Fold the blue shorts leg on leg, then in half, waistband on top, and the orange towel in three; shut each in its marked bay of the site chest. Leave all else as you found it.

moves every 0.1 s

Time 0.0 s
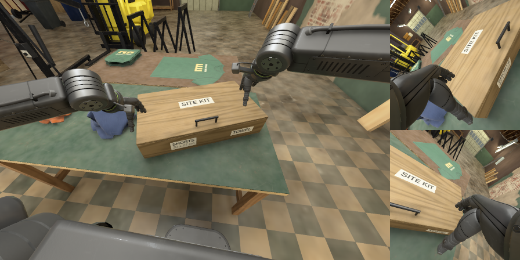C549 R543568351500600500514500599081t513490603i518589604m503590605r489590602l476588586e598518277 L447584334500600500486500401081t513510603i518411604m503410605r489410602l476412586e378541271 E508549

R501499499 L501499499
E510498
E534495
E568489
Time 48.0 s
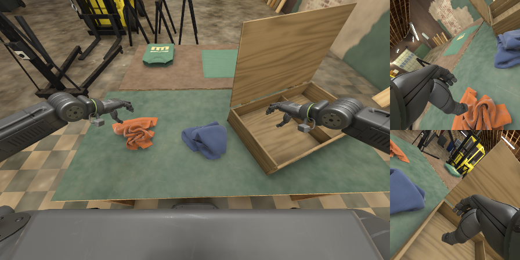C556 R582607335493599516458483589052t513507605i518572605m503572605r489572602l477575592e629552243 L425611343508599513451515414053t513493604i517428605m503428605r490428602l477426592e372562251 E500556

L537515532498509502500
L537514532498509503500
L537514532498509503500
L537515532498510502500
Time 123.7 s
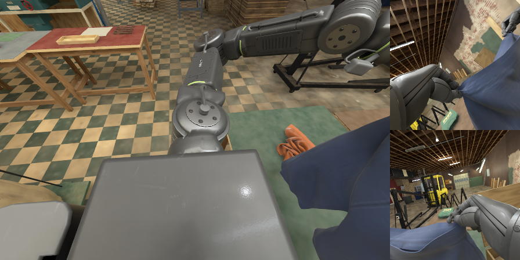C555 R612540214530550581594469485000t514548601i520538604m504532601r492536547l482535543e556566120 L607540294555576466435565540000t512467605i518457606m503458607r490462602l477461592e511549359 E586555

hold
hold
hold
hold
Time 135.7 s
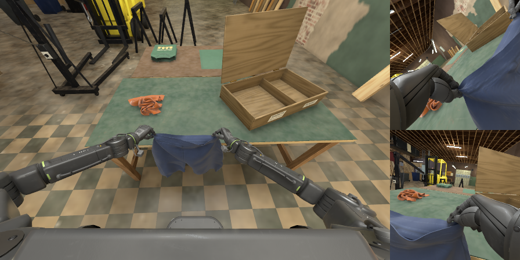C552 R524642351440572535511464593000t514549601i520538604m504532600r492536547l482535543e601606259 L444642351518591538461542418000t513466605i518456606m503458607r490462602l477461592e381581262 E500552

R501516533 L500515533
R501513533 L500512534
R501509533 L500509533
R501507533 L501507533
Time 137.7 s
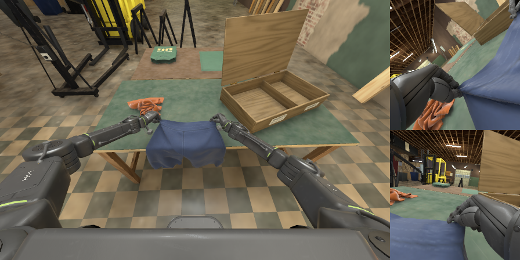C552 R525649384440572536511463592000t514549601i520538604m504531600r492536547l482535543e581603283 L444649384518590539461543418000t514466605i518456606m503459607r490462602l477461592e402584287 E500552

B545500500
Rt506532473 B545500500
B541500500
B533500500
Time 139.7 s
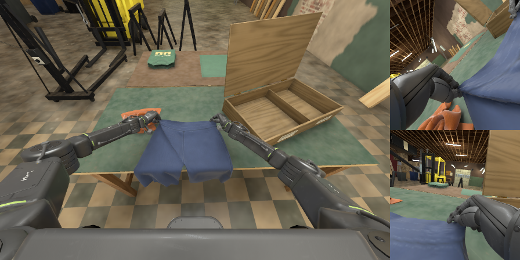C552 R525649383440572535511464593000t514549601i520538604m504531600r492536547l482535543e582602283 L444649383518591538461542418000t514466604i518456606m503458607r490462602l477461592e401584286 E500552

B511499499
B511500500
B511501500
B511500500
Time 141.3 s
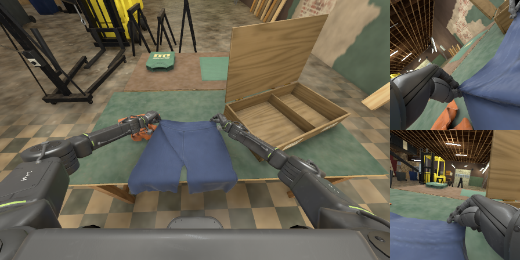C552 R525650382440572535511464593000t514549601i520538604m504531600r492536547l482535543e582602283 L444649383518591538461542418000t514466604i518456606m503458607r490462602l477461592e401584286 E500552

hold
hold
B501500500
hold
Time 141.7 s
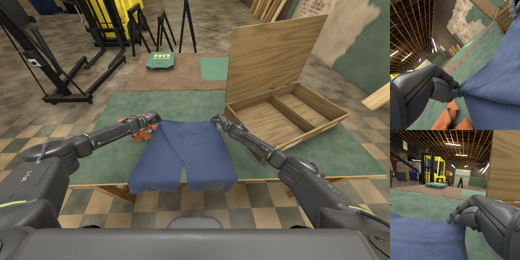C552 R525649383440572535511464593000t514549601i520538604m504531600r492536547l482535543e582603283 L444649383518591538461542418000t514466604i518456606m503458607r490462602l477461592e401584287 E500552

hold
B501500500
B502500500
B503500500
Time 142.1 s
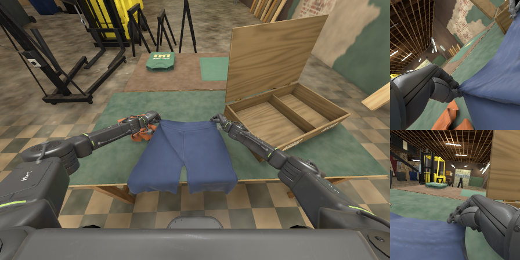C552 R525649383440572535511464593000t514549601i520538604m504531600r492536547l482535543e582603283 L444649383518591538461542418000t514466604i518456606m503458607r490462602l477461592e401584287 E500552

hold
B503500500
B503500500
B504500500
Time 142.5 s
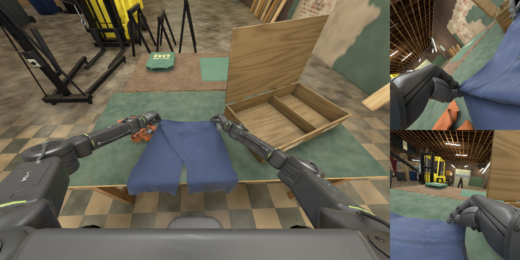C552 R525649383440572535511464593000t514549601i520538604m504531600r492536547l482535543e582602283 L444649383518591538461542418000t514466604i518456606m503458607r490462602l477461592e401584286 E500552

B504500500
B504500500
B504500500
B504500500
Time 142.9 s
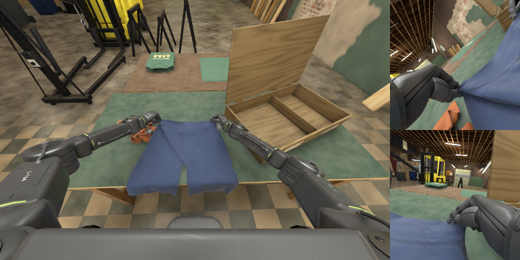C552 R525649383440572535511464593000t514549601i520538604m504531600r492536547l482535543e582602283 L444649383518591538461542418000t514466604i518456606m503458607r490462602l477461592e401584286 E500552

B505500500
B505500500
B505500500
B505500500
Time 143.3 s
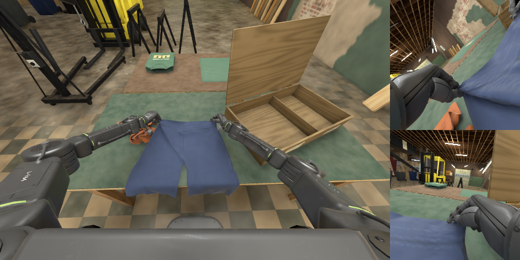C552 R525650383440572535511464593000t514549601i520538604m504531600r492536547l482535543e582602283 L444649383518591538461542418000t514466604i518456606m503458607r490462602l477461592e401584286 E500552

B506500500
B506500500
B505500500
B505500500
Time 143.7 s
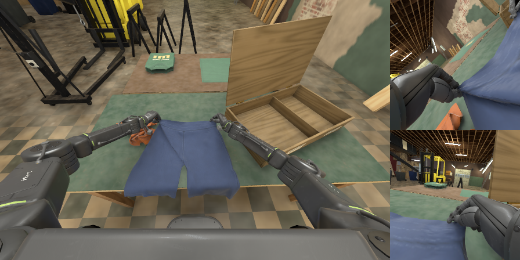C552 R525650383440572535511464593000t514549601i520538604m504531600r492536547l482535543e582602283 L444649383518591538461542418000t514466604i518456606m503458607r490462602l477461592e401584286 E500552

B506500500
B506500500
B506500500
B505500500
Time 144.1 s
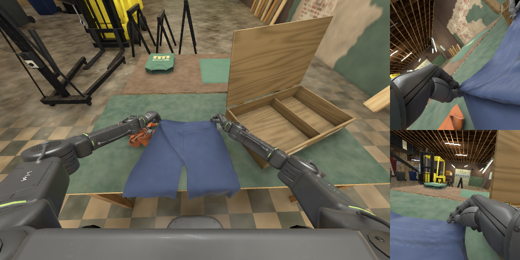C552 R525650383440572535511464593000t514549601i520538604m504531600r492536547l482535543e582602283 L444649383518591538461542418000t514466604i518456606m503458607r490462602l477461592e401584286 E500552

B505500500
B505500500
B506500500
B505500500
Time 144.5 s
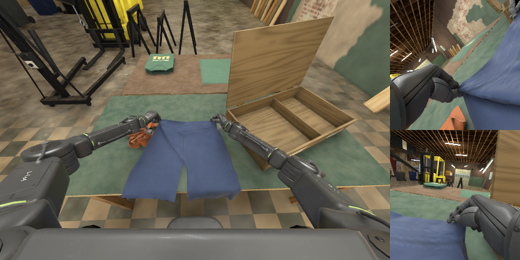C552 R525649383440572535511464593000t514549601i520538604m504531600r492536547l482535543e582603283 L443649383518591538461542418000t514466604i518456606m503458607r490462602l477461592e401584286 E500552

B505500500
B505500500
B505500500
B504500500
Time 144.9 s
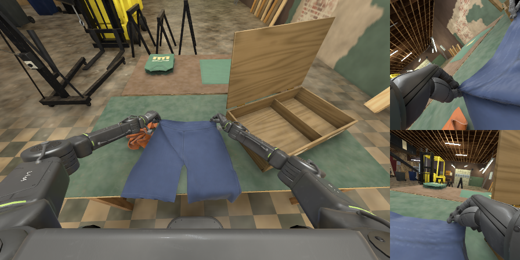C552 R525650383440572535511464593000t514549601i520538604m504531600r492536547l482535543e582602283 L444649383518591538461542418000t514466604i518456606m503458607r490462602l477461592e401584286 E500552

B504500500
B503500500
B503500500
B503500500
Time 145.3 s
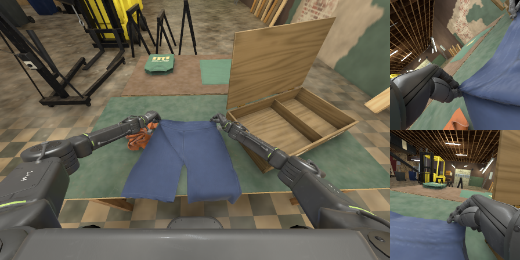C552 R525649383440572535511464593000t514549601i520538604m504531600r492536547l482535543e582602283 L444649383518591538461542418000t514466604i518456606m503458607r490462602l477461592e401584286 E500552

B503500500
B503500500
hold
B502500500
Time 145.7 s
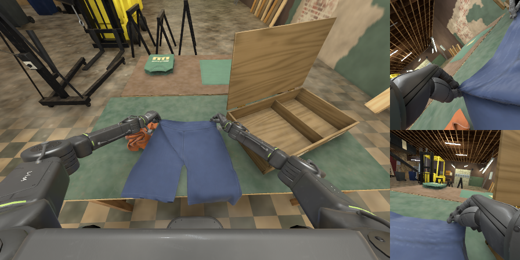C552 R525650383440572535511464593000t514549601i520538604m504531600r492536547l482535543e582602283 L444649383518591538461542418000t514466604i518456606m503458607r490462602l477461592e401584286 E500552

hold
hold
hold
B502500500
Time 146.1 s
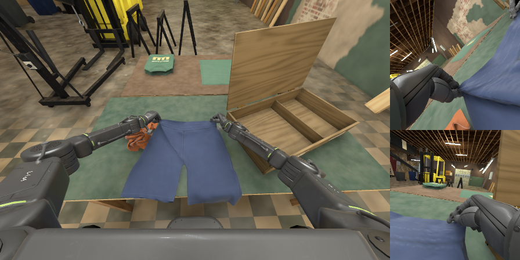C552 R525649383440572535511464593000t514549601i520538604m504531600r492536547l482535543e582602283 L444649383518591538461542418000t514466604i518456606m503458607r490462602l477461592e401584286 E500552

B510500500
B522500499
B533500499
B537500500
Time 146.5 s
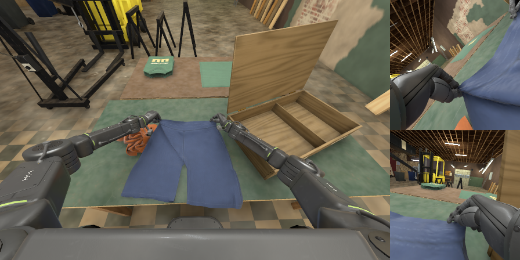C552 R525649384440572535511464592000t514549601i520538604m504531600r492536547l482535543e581602283 L444649384518590539461543418000t514466604i518456606m503458607r490462602l477461592e402584286 E500552

B535500500
B525500500
B511500500
hold
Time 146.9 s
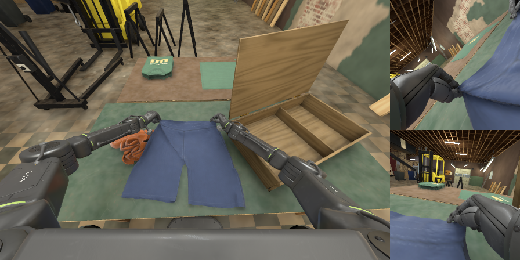C553 R525650381440572535511464593000t514550601i520538604m504531600r492536547l482535543e582602281 L444650381518591538461542418000t514466604i518456606m503458607r490462602l477461592e401584284 E500552

hold
hold
hold
hold
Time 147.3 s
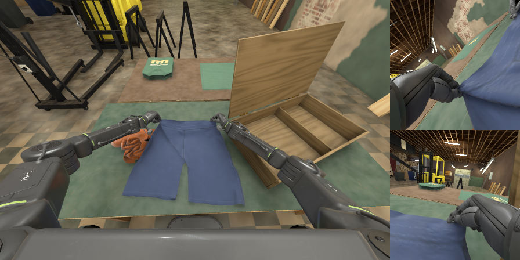C552 R525650383440572535511464593000t514550601i520538604m504531600r492536547l482535543e582602283 L444649383518591538461542418000t514466604i518456606m503458607r490462602l477461592e402584287 E500552

hold
hold
hold
hold
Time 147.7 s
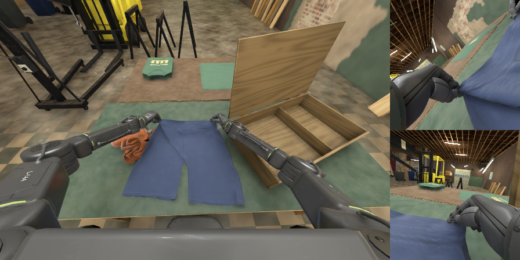C552 R525649383440572535511464593000t514550601i520538604m504531600r492536547l482535543e582602283 L443649383518590539461543418000t514466604i518456606m503458607r490462602l477461592e401584287 E500552

hold
hold
hold
L500498498 E500504
